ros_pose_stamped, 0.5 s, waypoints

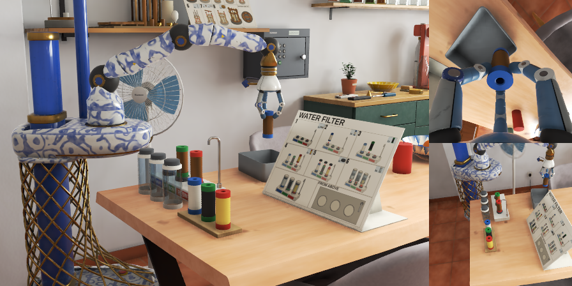R 679 -12 214, 0 -1 -100, 72 69 -1, 33, tips 0 -25 146, 21 12 146, -21 12 146. Base. Camera 539 -2020 519, -3 98 -20, 100 3 0
pose: {position: {x: 0.6794, y: -0.0116, z: 0.2138}, orientation: {x: -0.393, y: -0.920, z: 0.004, w: 0.000}}
gripper: {position: 0.0326}
thumb: {thumb_x: 0.0000, thumb_y: -0.0245, thumb_z: 0.1457}
index: {index_x: 0.0207, index_y: 0.0116, index_z: 0.1458}
middle: {middle_x: -0.0213, middle_y: 0.0123, middle_z: 0.1459}
base: {forward: 0.0000, left: 0.0000, turn_left: 0.000}

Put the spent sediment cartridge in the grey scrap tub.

pose: {position: {x: 0.6937, y: -0.0284, z: 0.1764}, orientation: {x: -0.388, y: -0.922, z: 0.003, w: 0.000}}
gripper: {position: 0.0182}
thumb: {thumb_x: 0.0000, thumb_y: -0.0052, thumb_z: 0.1367}
index: {index_x: -0.0021, index_y: -0.0025, index_z: 0.1329}
middle: {middle_x: 0.0034, middle_y: -0.0031, middle_z: 0.1318}
base: {forward: 0.0003, left: 0.0003, turn_left: -0.001}
